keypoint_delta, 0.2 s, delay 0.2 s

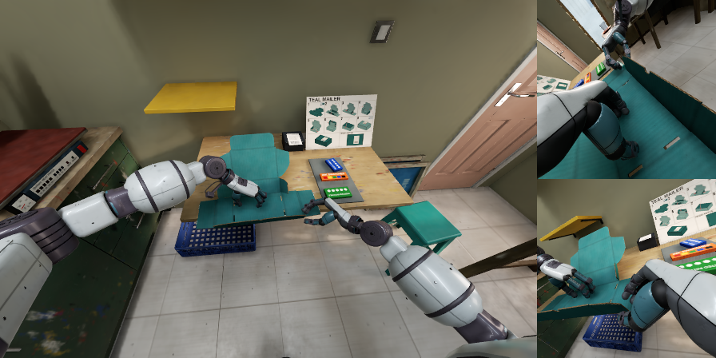R 163 650 404, -82 57 6, 1 -9 100, 28, tips 21 34 153, 30 82 155, 6 82 155. L -88 666 475, 1 100 7, -100 1 -1, 66, tips 22 -15 153, 30 -99 154, 6 -105 154. Base. Head -4 47. Camera 1489, 0 73 69, 100 0 0

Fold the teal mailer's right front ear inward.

R470493530495496516507497525t500500500i500500500m500501500 L499516499493499502507499502t499504500i500495500m500500500 B500500500
